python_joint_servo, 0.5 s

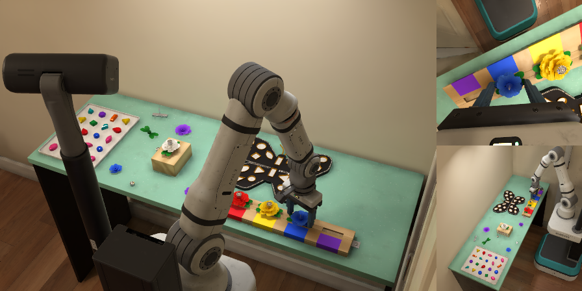R joints 23 25 132 -1 22 -3, 411 -150 48, 0 0 -100, 34 94 0, 65. Torso joints 462. Base. Camera -612 -449 1267, 66 36 -66, 44 -90 -5
arm.servo_j([0.403, 0.438, 2.308, -0.009, 0.392, -0.048])
arm.gripper.move(0.065)
torso.move(0.462)
base.move(0.000, 0.000, 0.000)

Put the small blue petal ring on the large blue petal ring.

arm.servo_j([0.327, 0.318, 2.330, -0.008, 0.491, 0.017])
